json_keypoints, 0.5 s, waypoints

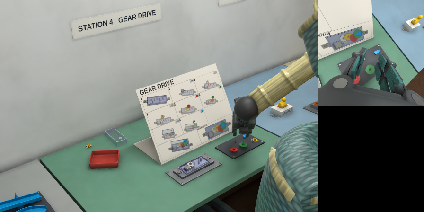R 754 -98 84, 63 -22 -75, -33 -94 0, 35. Camera -513 490 900, 87 -18 -46, -21 -98 -3
{"arm": {"points": [679.0, -71.1, 173.5, 763.6, -71.9, 84.0, 745.2, -124.1, 84.1]}}

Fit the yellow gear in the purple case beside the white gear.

{"arm": {"points": [704.6, -155.4, 155.9, 788.4, -143.9, 66.4, 777.6, -198.2, 66.4]}}
